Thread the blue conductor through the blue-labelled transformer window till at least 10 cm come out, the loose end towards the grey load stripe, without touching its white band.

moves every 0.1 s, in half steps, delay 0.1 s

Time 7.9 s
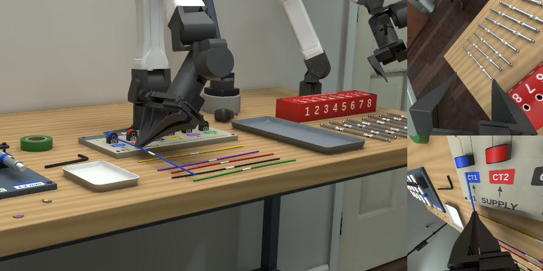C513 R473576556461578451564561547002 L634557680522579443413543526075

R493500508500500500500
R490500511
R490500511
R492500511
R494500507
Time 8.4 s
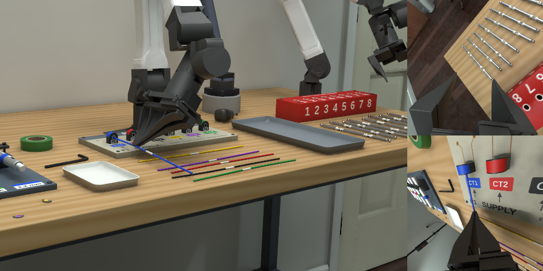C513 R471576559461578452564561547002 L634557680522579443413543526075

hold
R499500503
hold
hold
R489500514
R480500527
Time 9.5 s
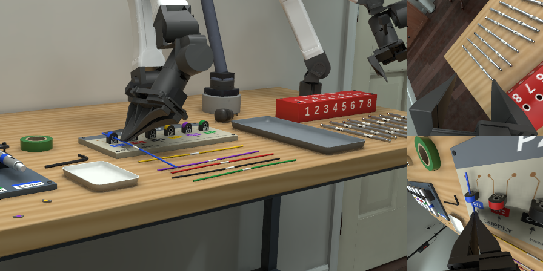C513 R464576568461578451564561547002 L634557680522579443413543526075

R494502510500500500510
hold
hold
hold
R503498501
R522490494499500498500
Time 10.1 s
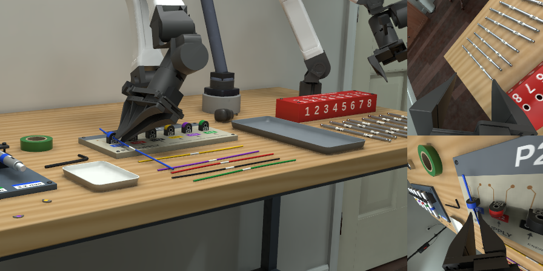C513 R463576569461578451564561547012 L634557680522579443413543526075

R542480482497502499500
R558482459495502498500
R559494443495502498500
R547504440497502499500
R531506450497502499500
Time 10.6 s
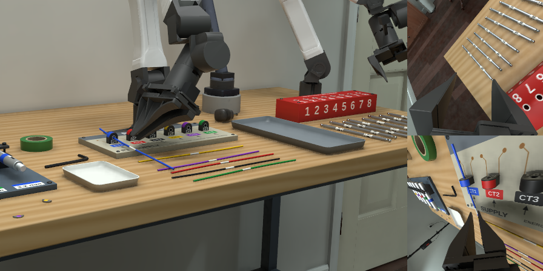C513 R474574561462577450566561544012 L634557680522579443413543526075

R518504467
R511502481
hold
hold
hold
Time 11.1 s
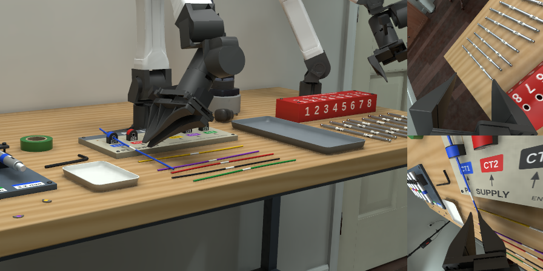C513 R478575556462577449566561543012 L634557680522579443413543526075

R496506497500500500500
R493514494503498501500
R494518492503496501500
R492518493
R492518493500498500500
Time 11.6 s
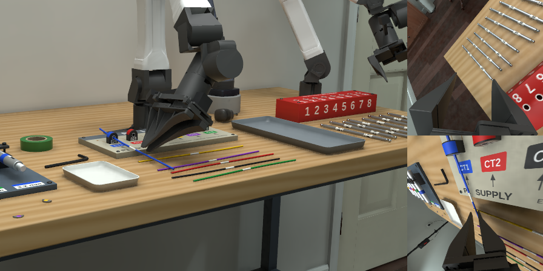C513 R477577554462577449565561545012 L634557680522579443413543526075

R493516494
R495512498
R497506499
hold
hold
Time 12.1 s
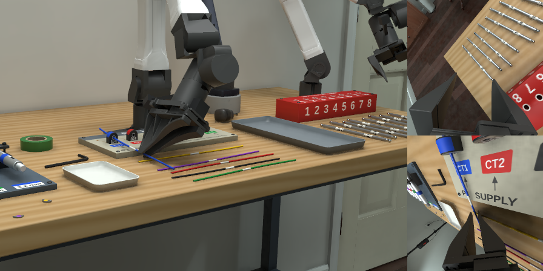C513 R476579553462577449565561545012 L634557680522579443413543526075

R500502500502498499488
hold
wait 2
R499502503
R492494511499502498500
R483486519499504498500
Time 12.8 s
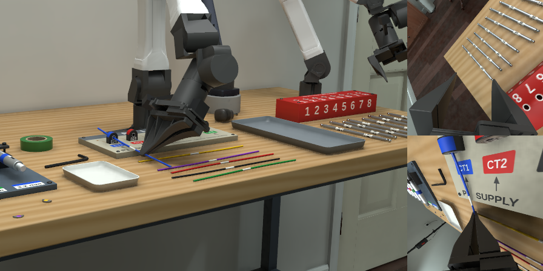C513 R475579553463577449564561546001 L634557680522579443413543526075

R473488531
R471496538502504499500
R470500543502504499500
R471500542
R471500542
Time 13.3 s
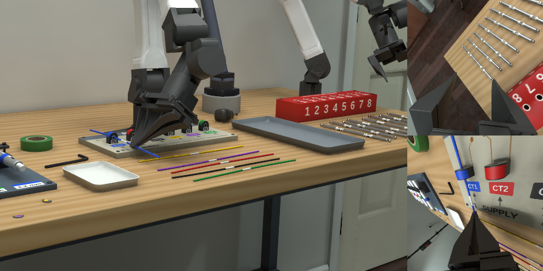C513 R469577560462577450566561543001 L634557680522579443413543526075

R472502540500502500500
R481502529
R491504518
hold
hold
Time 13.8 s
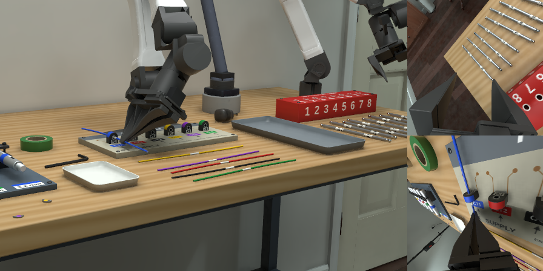C513 R465576566461577449567562542001 L634557680522579443413543526075

hold
R498502510504502500510
R498502510504502500508
hold
hold
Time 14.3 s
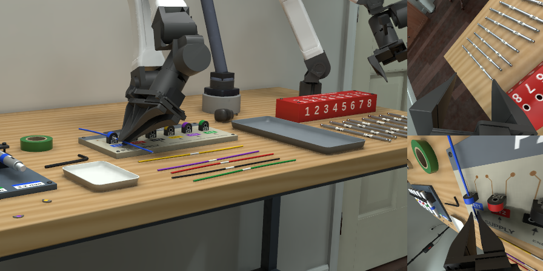C513 R465577567461577450567561543008 L634557680522579443413543526075

R501498502500500500506
R510484506
R520464508500500500540
R533442504499500498540
R539428497500500500538
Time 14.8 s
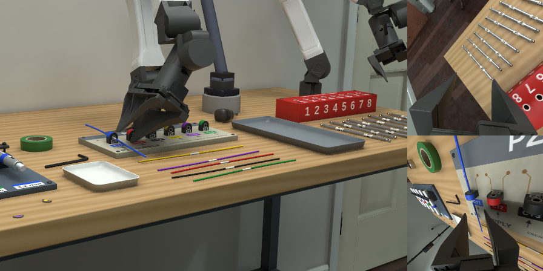C513 R468571568461578451567561543054 L634557680522579443413543526075

R539422488
R533426482
R523452487
R509480496
hold
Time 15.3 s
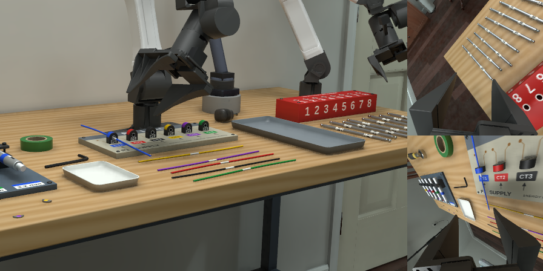C513 R475557565461578451567561543075 L634557680522579443413543526075

hold
hold
hold
hold
hold
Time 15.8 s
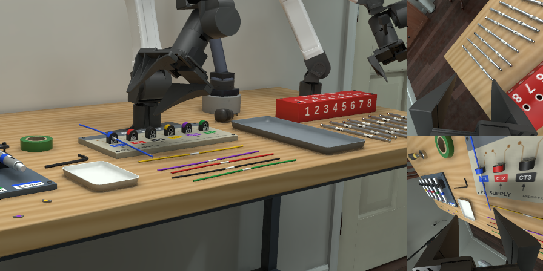C513 R475557566461578451567561543075 L634557680522579443413543526075

hold
hold
hold
hold
hold
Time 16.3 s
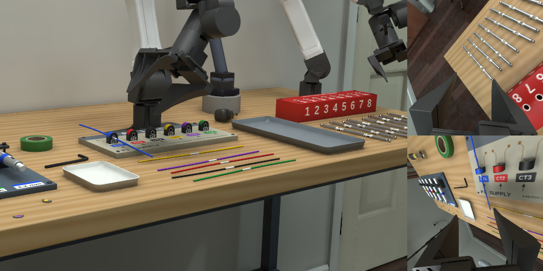C513 R475557566461578451567561543075 L634557680522579443413543526075

done
